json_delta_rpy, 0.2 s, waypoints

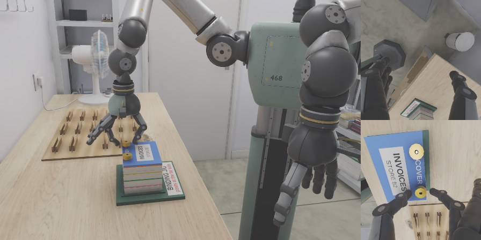R 373 -467 129, 0 1 -100, 48 -88 -1, 36, tips 0 -28 144, 23 103 129, 0 26 147, -23 103 129. L 592 -1 177, 1 -1 -100, 86 -51 2, 126, tips 0 73 145, 23 -71 147, 0 -71 147, -23 -71 147. Base. Camera 1077 -91 485, -90 -27 -34, -29 96 3

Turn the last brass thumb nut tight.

{"right": {"position": {"x": -0.1, "y": -0.6, "z": -0.6}, "rotation": {"roll": -0.1, "pitch": 0.0, "yaw": -0.8}, "grip": 0.21, "thumb": {"thumb_x": 0.0, "thumb_y": 9.0, "thumb_z": 0.0}, "index": {"index_x": 0.0, "index_y": -0.2, "index_z": 0.0}, "middle": {"middle_x": 0.0, "middle_y": -8.0, "middle_z": 0.0}, "ring": {"ring_x": 0.0, "ring_y": 1.1, "ring_z": -0.3}}, "left": {"position": {"x": 0.5, "y": -0.3, "z": 0.0}, "rotation": {"roll": 0.0, "pitch": 0.4, "yaw": -0.6}, "thumb": {"thumb_x": 0.0, "thumb_y": 0.1, "thumb_z": 0.1}, "index": {"index_x": 0.0, "index_y": 0.1, "index_z": 0.1}, "middle": {"middle_x": 0.0, "middle_y": 0.9, "middle_z": 0.0}, "ring": {"ring_x": 0.0, "ring_y": 0.1, "ring_z": 0.1}}, "base": {"forward": 0.0, "left": -0.1, "turn_left": 0.0}}
